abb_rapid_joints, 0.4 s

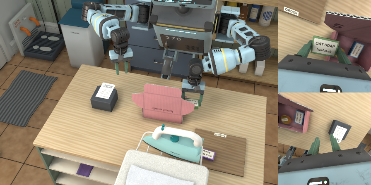R joints 152 46 -103 102 -75 89 -157, 528 -236 253, 14 1 -99, 53 -85 7, 34. L joints 141 33 -112 111 -95 71 -96, 529 135 114, 28 2 -96, 9 -100 0, 77. Torso joints 335. Base. Camera 1638 224 1363, -65 -22 -73, -28 96 -4
T_ROB_R: MoveAbsJ [151.8,45.8,-103.3,102.2,-74.7,89.0,-157.5], vmax, fine, tool0;
T_ROB_R: g_MoveTo 34.4;
T_ROB_L: MoveAbsJ [141.0,32.5,-111.8,110.8,-95.3,71.5,-96.5], vmax, fine, tool0;
T_ROB_L: g_MoveTo 76.8;
Set_torso [334.8];
Set_base [0.0,0.0,0.0];

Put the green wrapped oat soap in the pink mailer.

T_ROB_R: MoveAbsJ [151.7,45.9,-103.4,102.2,-74.7,88.9,-157.5], vmax, fine, tool0;
T_ROB_L: MoveAbsJ [137.8,17.1,-109.3,97.4,-92.8,71.6,-96.4], vmax, fine, tool0;
T_ROB_L: g_MoveTo 74.8;
Set_base [-0.1,0.0,0.0];
